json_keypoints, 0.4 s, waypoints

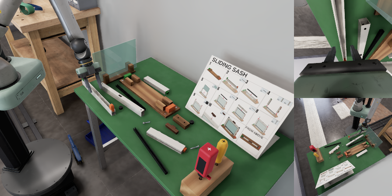R 415 149 60, 33 -31 -89, 68 74 0, 48. Base. Camera 834 -701 742, -14 76 -63, 98 18 0
{"arm": {"points": [375.2, 185.5, 167.1, 392.3, 123.9, 60.1, 437.9, 173.7, 60.0]}, "base": [0.0, 0.0, 0.000]}

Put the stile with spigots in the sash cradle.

{"arm": {"points": [382.3, 178.7, 126.2, 399.5, 117.3, 19.0, 445.1, 167.1, 19.1]}, "base": [-0.1, 0.0, 0.000]}
